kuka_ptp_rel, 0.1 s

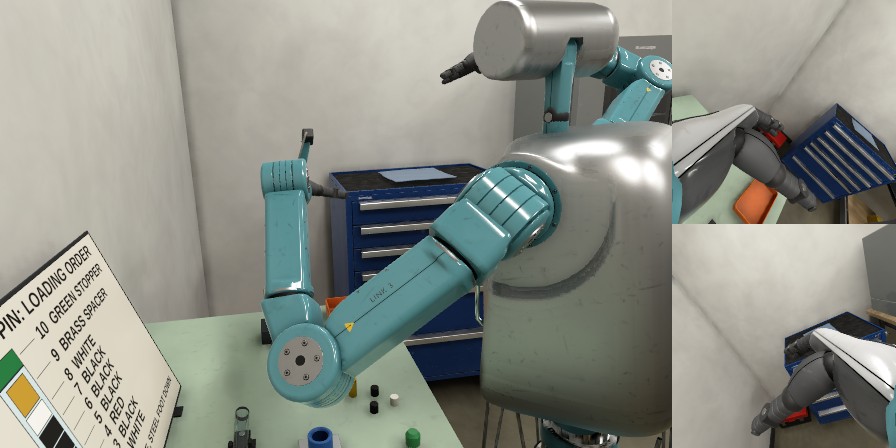R joints 36 118 16 126 -99 62 -44, 451 -353 511, 82 43 -38, 46 -89 -2, 96, tips 15 -12 123, 21 106 124, 4 106 125. L joints 43 43 -9 127 77 -72 87, 472 134 285, -3 -95 -32, -97 -5 24, 96, tips 15 12 123, 21 -106 124, 4 -106 125. Torso joints 281. Base. Camera -155 836 493, 62 -74 -27, -77 -63 -4

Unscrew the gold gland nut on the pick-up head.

R: PTP_REL {A1 1.77, A2 -5.32, A3 -2.72, A4 0.38, A5 0.50, A6 -1.16, A7 -3.24}
